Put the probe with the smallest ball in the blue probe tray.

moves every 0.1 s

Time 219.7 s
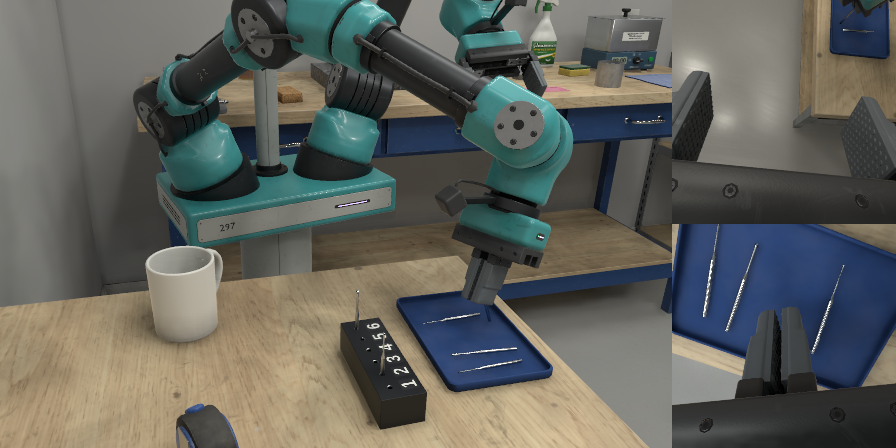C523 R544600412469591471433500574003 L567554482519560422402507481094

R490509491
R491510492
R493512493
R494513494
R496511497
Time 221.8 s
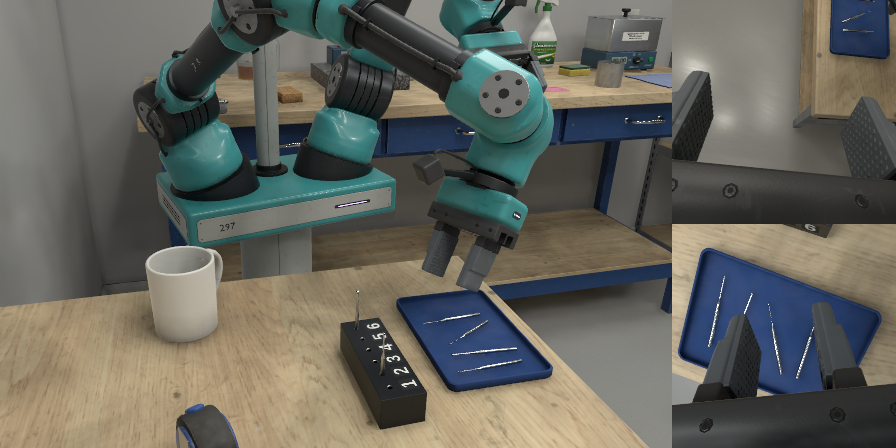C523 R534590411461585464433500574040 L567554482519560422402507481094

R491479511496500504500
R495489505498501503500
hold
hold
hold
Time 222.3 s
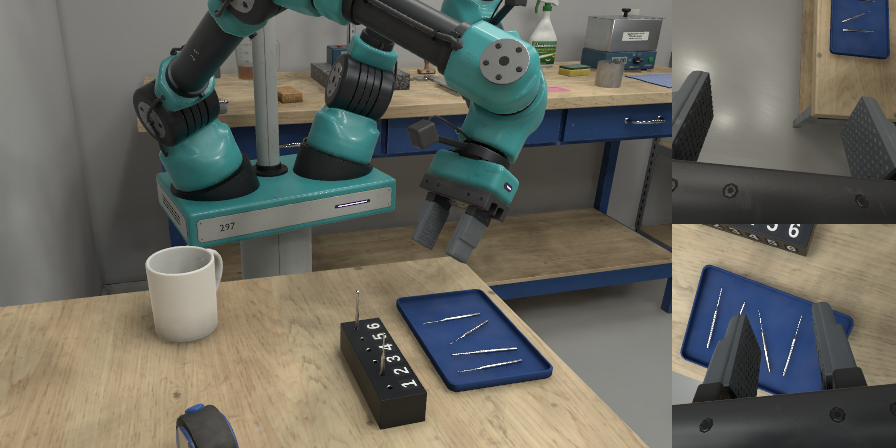C523 R532584414457582462433500574040 L567554482519560422402507481094

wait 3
R500500501
hold
R500500500
hold
hold
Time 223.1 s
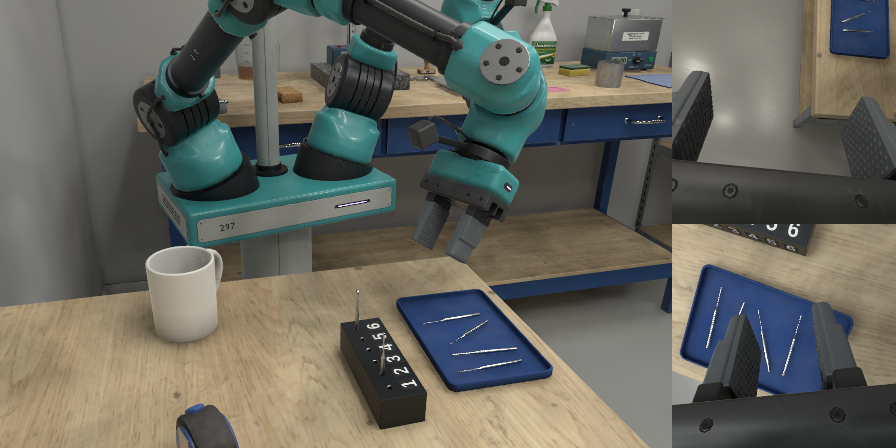C523 R532585414457582462433500574040 L567554482519560422402507481094

hold
hold
hold
hold
hold
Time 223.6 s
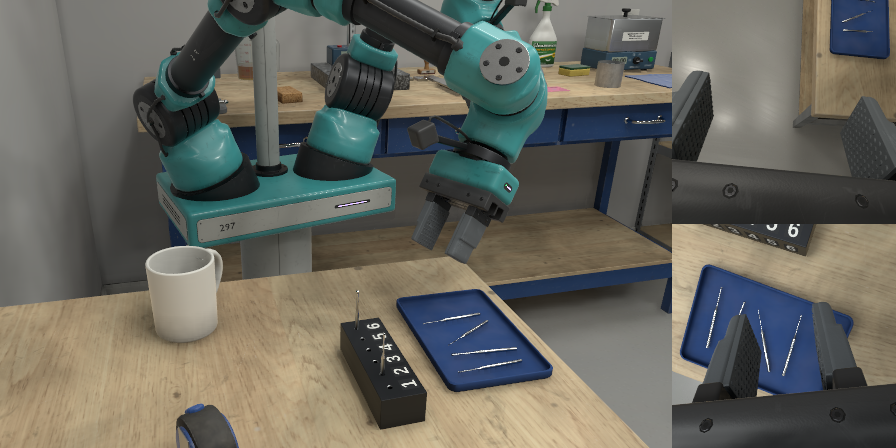C523 R532585414457582462433500574040 L567554482519560422402507481094

done
